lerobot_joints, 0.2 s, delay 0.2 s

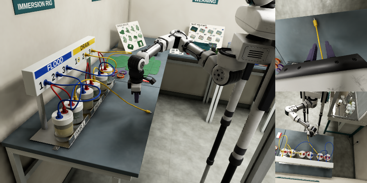R joints 48 102 -96 118 97 -91 59, 653 38 111, -5 -20 -98, -17 97 -19, 28. Torso joints 687. Camera 484 960 668, 16 -86 -48, -97 -22 8
{"j1.pos": 47.6, "j2.pos": 102.4, "j3.pos": -95.7, "j4.pos": 117.8, "j5.pos": 97.0, "j6.pos": -90.9, "j7.pos": 59.4, "grip.pos": 25, "t1.pos": 687.3}

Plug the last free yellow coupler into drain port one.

{"j1.pos": 52.1, "j2.pos": 97.4, "j3.pos": -101.1, "j4.pos": 116.3, "j5.pos": 98.4, "j6.pos": -90.5, "j7.pos": 46.7, "grip.pos": 25, "t1.pos": 687.4}
